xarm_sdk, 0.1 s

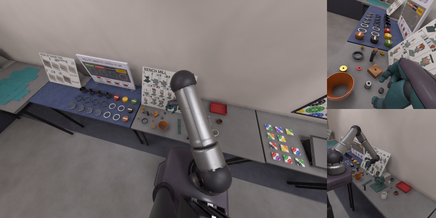R 462 242 929, -31 15 -94, 27 96 7, 20, tips 15 22 125, 15 71 126, 6 44 74, -10 40 66, -21 39 59. Base. Camera 9 173 1715, 50 14 -85, 26 -97 0
arm.set_servo_cartesian([462.3, 241.7, 929.4, 175.7, -19.6, 166.0])
arm.set_gripper_position(179)
arm.move_thumb(14.6, 22.0, 124.5)
arm.move_index(15.4, 70.6, 125.6)
arm.move_middle(5.8, 43.7, 74.3)
arm.move_ring(-9.7, 40.1, 66.3)
arm.move_little(-21.4, 39.2, 59.3)
base.move(0.0, 0.0, 0.0)

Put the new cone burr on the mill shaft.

arm.set_servo_cartesian([465.9, 273.8, 897.8, 175.8, -22.4, 177.4])
arm.move_thumb(14.8, 21.8, 124.5)
arm.move_index(15.2, 70.8, 125.6)
arm.move_middle(5.7, 43.6, 74.3)
arm.move_ring(-9.7, 39.9, 65.8)
arm.move_little(-21.0, 39.3, 58.6)
